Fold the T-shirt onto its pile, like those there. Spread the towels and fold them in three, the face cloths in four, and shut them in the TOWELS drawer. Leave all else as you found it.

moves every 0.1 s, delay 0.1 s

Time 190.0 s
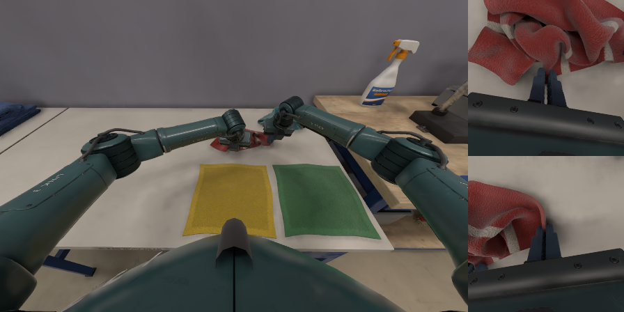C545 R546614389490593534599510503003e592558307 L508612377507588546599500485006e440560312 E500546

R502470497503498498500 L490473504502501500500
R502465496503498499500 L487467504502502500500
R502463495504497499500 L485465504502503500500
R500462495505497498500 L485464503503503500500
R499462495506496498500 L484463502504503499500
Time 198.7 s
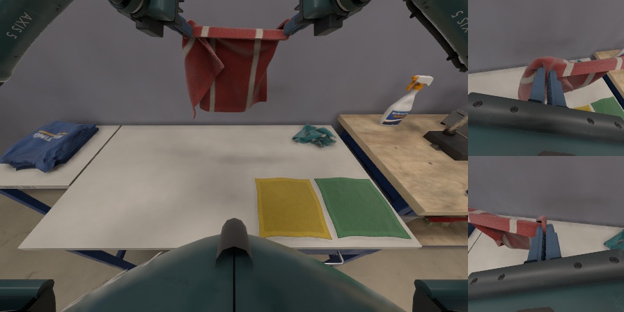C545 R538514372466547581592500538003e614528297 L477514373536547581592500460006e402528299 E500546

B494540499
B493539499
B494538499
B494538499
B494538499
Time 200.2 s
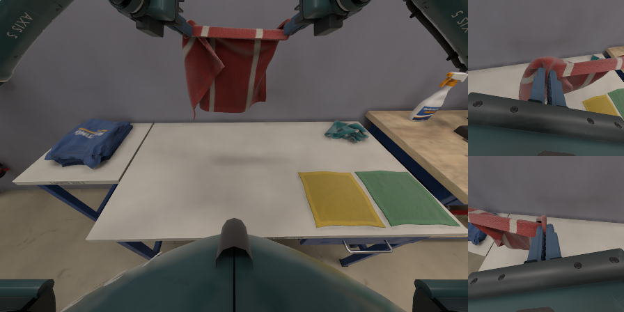C545 R538514373466547581592500538003e614528297 L477514373536547581592500460006e402528299 E500546

B498517500
R505502502 B498514499
B498511499
B498509500
B499506500
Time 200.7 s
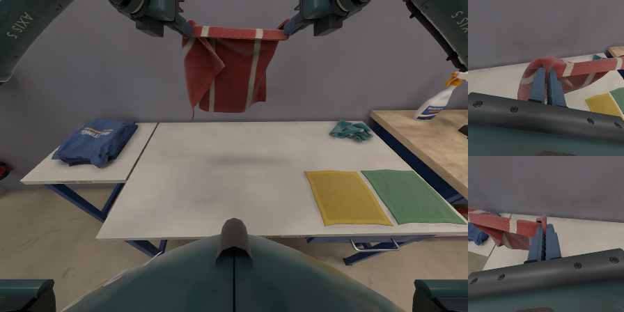C545 R538514373466547581592500538003e613528297 L477514373536547581592500460006e401528299 E500546

B500503500
hold
hold
hold
hold
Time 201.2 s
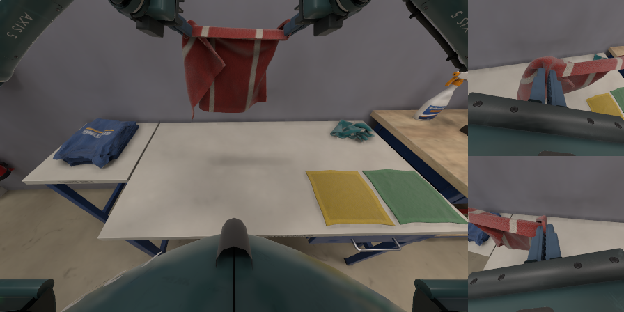C545 R538514373466547581592500538003e612528297 L477514373535547581592500460006e400528299 E500546

hold
hold
R500500500500500500500 L500500500500500500500
hold
hold
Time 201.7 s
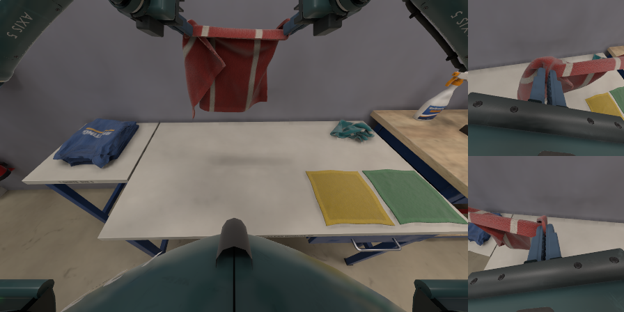C545 R537514372465547581592501539003e612528297 L477513373536546581591499459006e400528299 E500546

hold
hold
hold
hold
hold
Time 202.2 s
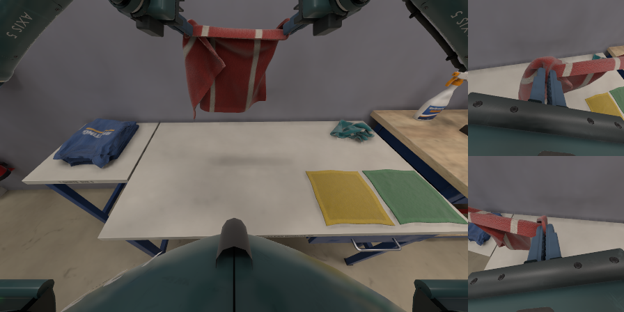C545 R537514372465547581592501539003e612528297 L477513372536546581591500459006e401528299 E500546

hold
hold
R496500499499498499500 L501501498500501501500
R489498497499494499500 L504501494500503501500
R481496495498490499500 L507501490500505500500
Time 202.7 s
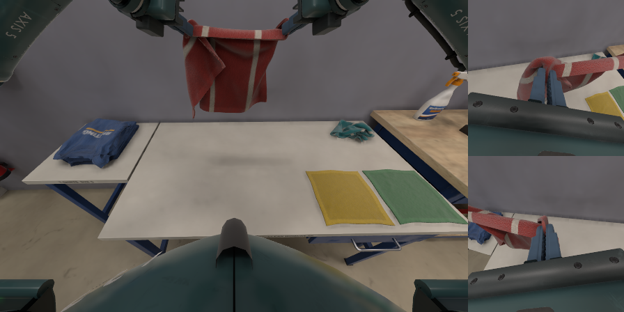C545 R536513372464547580591500541003e612528297 L478513372537547580591500458006e400528299 E500546

R474495493497487499500 L510501487500507500500
R470494491497485498500 L511501485500509500500
R470494489498483498500 L510500485499509500510
R476493489498483498500 L506500487499509500504
R483492490498484498500 L502501489500508500510
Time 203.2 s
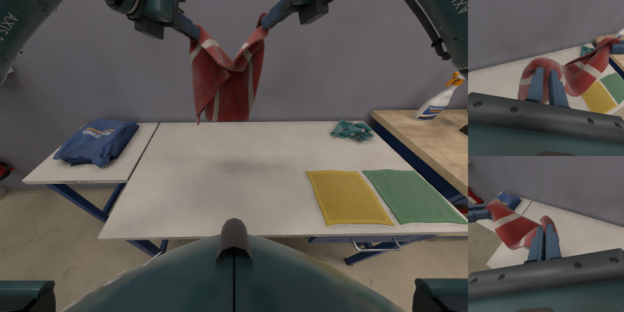C545 R522510367446552566578500563003e606526302 L483513365548547574584500446015e399529298 E500546

R490493492498487498500 L499501493500506500500
R493495493498490498500 L498501496500504500526
R496496494499492499500 L497501497500503500500
R496497495499493499500 L496502497500503500522
R496497495499493498500 L494502497500503500500
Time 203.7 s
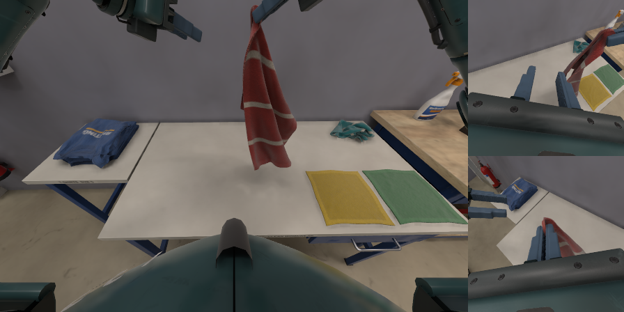C545 R517508364436556553563500577003e602524304 L482514361554547570579500438039e396531296 E500546

R495495495499492498500 L491503494500505500515
R494494494498490497500 L482507488500508499500
R494494492498488497500 L472511481500511499506
R494494492498490497500 L464514478501513499500
R495495494498492497500 L462515478502513499504
